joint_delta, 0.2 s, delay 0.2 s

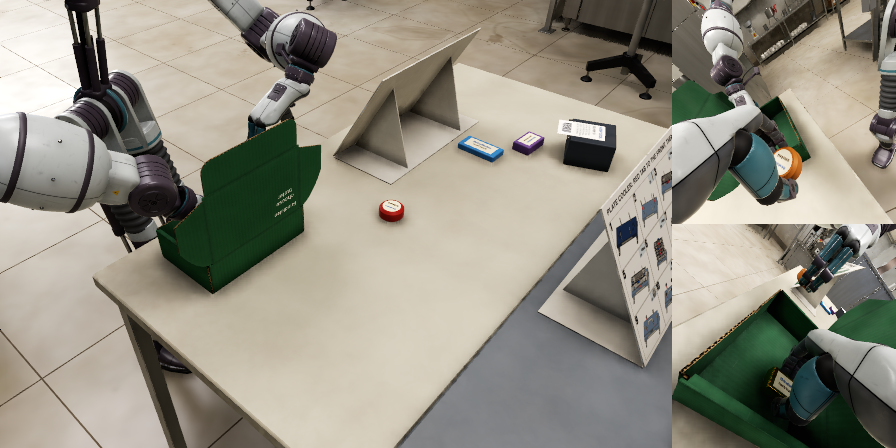R joints 9 83 -44 117 71 -20 -34, 415 -389 828, 18 -11 -98, 50 87 0, 38, tips 22 30 153, 30 88 154, 6 89 153. L joints 44 14 -54 103 71 -89 -53, 451 -149 931, 1 0 -100, 49 87 0, 49, tips 21 -21 153, 30 -92 154, 6 -89 154. Torso joints 570. Base. Camera 818 -1194 1618, -16 76 -63, 98 21 0

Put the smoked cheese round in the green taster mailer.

R501517505516499499514504t501498500i500503500m500503500 L500501500501500500500485t501478496i500515497m500507498 B500500500
